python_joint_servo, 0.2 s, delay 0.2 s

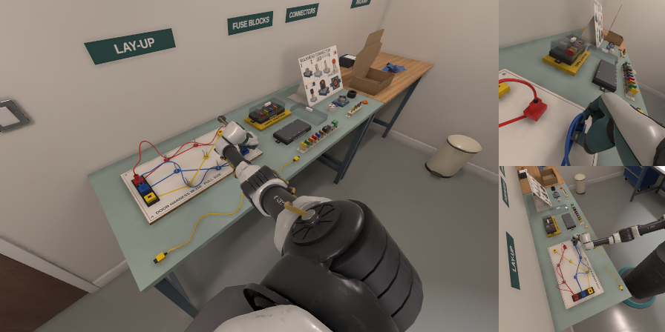R joints 39 30 38 -15 -62 94, 516 -639 45, 28 -6 -96, -16 -99 2, 5, tips 15 34 124, 16 62 125, 7 46 62, -10 43 56, -22 42 51. Torso joints 435. Base. Head -52 45. Camera 40 -67 680, 43 -55 -71, -79 -62 0
arm.servo_j([0.672, 0.518, 0.669, -0.268, -1.076, 1.645])
arm.gripper.move(0.005)
arm.move_thumb(0.015, 0.034, 0.124)
arm.move_index(0.016, 0.062, 0.125)
arm.move_middle(0.007, 0.046, 0.062)
arm.move_ring(-0.010, 0.043, 0.056)
arm.move_little(-0.022, 0.042, 0.051)
torso.move(0.435)
base.move(0.000, 0.000, 0.000)
head.move(-0.908, 0.793)

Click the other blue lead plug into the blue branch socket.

arm.servo_j([0.707, 0.506, 0.593, -0.287, -1.035, 1.650])
arm.gripper.move(0.000)
arm.move_thumb(0.019, 0.068, 0.107)
arm.move_index(0.022, 0.029, 0.108)
arm.move_middle(0.007, 0.045, 0.063)
head.move(-0.905, 0.793)
